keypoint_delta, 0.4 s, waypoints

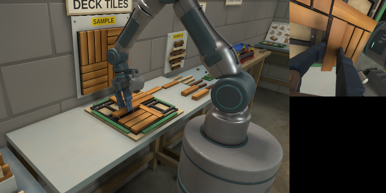R -47 515 941, 24 95 -20, 72 -31 -63, 34. Base. Camera 582, 2 43 90, 100 -5 0

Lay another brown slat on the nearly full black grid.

R501500501505499497496503505 B500500500
